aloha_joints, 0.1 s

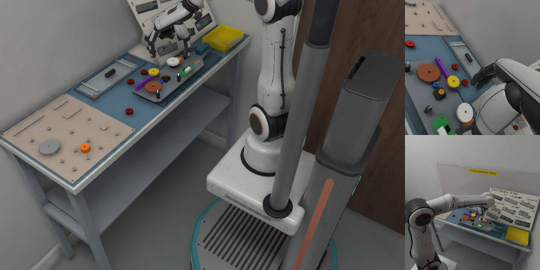R joints 29 3 108 22 63 -95, 565 -142 95, 0 0 -100, 88 48 0, 110, tips 22 2 176, 33 132 178, 9 136 178, -14 57 94, -30 55 85. Torso joints 384. Base. Camera -232 810 872, 40 -59 -70, -83 -56 0
[0.513, 0.057, 1.889, 0.389, 1.096, -1.658, 0.81, 0.022, 0.002, 0.176, 0.033, 0.132, 0.178, 0.009, 0.136, 0.178, -0.014, 0.057, 0.094, -0.030, 0.055, 0.085, 0.384, 0.000, 0.000, 0.000]

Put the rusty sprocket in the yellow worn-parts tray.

[0.489, 0.057, 1.890, 0.382, 1.144, -1.717, 0.65, 0.022, 0.016, 0.176, 0.033, 0.120, 0.178, 0.009, 0.124, 0.178, -0.014, 0.057, 0.093, -0.030, 0.056, 0.084, 0.384, 0.000, 0.000, 0.000]
